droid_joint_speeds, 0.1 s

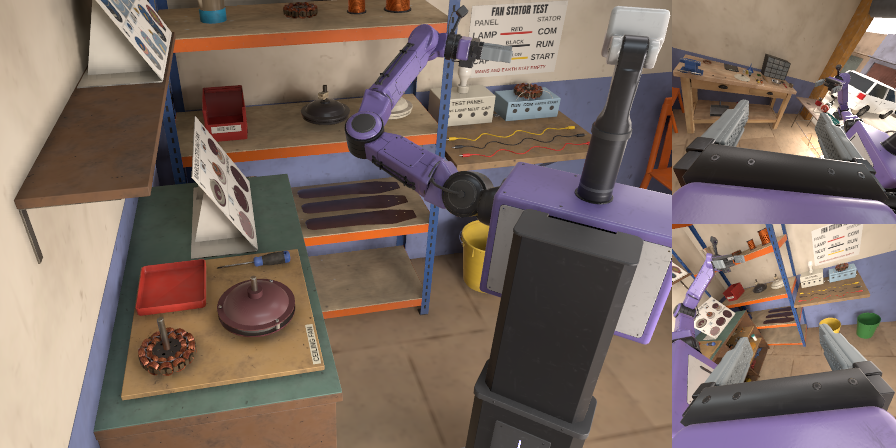R joints 145 103 83 131 118 73 -28, 354 -232 492, 49 82 -29, 83 -54 -13, 94. L joints 154 80 52 90 20 -84 153, 471 308 541, 25 -97 -7, -95 -26 17, 94. Torso joints 735. Base. Camera -1012 -58 988, 72 43 -55, 50 -86 -1

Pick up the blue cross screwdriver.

[0.01, 0.01, 0.01, 0.01, 0.00, 0.01, 0.01, 0.00, 0.02, 0.03, 0.00, 0.02, -0.02, -0.01, 0.03, 0.00, 0.000, 0.045, 0.001, 0.30]
